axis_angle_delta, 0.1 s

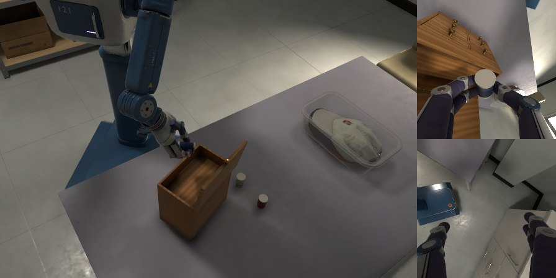R 539 -231 482, 25 18 -95, 95 -21 21, 126, tips 0 -75 146, 12 74 147, -12 74 147. L 465 423 264, -29 45 -85, -96 -15 24, 20, tips 0 17 145, 12 -21 147, -12 -20 147. Camera 1106 563 1060, -65 -7 -76, -19 98 7

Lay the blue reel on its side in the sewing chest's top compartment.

right position: 0.0 0.0 0.0; rotation: -0.16 -0.79 -0.59 0.1
left position: 0.7 3.1 -0.2; rotation: 0.55 -0.66 -0.52 8.6; gripper: 0.5; thumb: 0.0 -1.0 -0.4; index: 0.0 0.8 -0.3; middle: 0.0 0.8 -0.3
